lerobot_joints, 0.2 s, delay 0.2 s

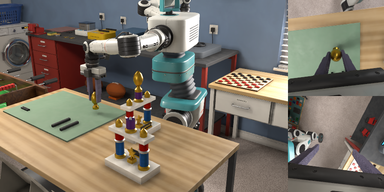R joints 105 6 68 127 65 97 43, 138 -507 1093, 0 0 -100, 0 -100 0, 128. L joints 42 98 -49 128 -90 80 108, 304 412 943, 0 0 -100, -97 23 0, 39. Torso joints 396. Base. Camera -509 1646 1506, 38 -85 -35, -92 -40 -1
{"right_j1.pos": 105.1, "right_j2.pos": 6.0, "right_j3.pos": 67.6, "right_j4.pos": 126.8, "right_j5.pos": 65.4, "right_j6.pos": 96.9, "right_j7.pos": 42.7, "right_grip.pos": 100, "left_j1.pos": 41.5, "left_j2.pos": 98.3, "left_j3.pos": -49.1, "left_j4.pos": 127.5, "left_j5.pos": -89.6, "left_j6.pos": 80.2, "left_j7.pos": 108.0, "left_grip.pos": 31, "t1.pos": 396.0, "forward.pos": 0.0, "left.pos": 0.0, "turn_left.pos": 0.0}

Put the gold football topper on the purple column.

{"right_j1.pos": 105.1, "right_j2.pos": 5.9, "right_j3.pos": 67.5, "right_j4.pos": 126.8, "right_j5.pos": 65.4, "right_j6.pos": 96.9, "right_j7.pos": 42.8, "right_grip.pos": 100, "left_j1.pos": 46.7, "left_j2.pos": 118.3, "left_j3.pos": -57.0, "left_j4.pos": 125.3, "left_j5.pos": -77.7, "left_j6.pos": 73.9, "left_j7.pos": 102.9, "left_grip.pos": 23, "t1.pos": 395.7, "forward.pos": 0.0, "left.pos": 0.0, "turn_left.pos": 0.0}
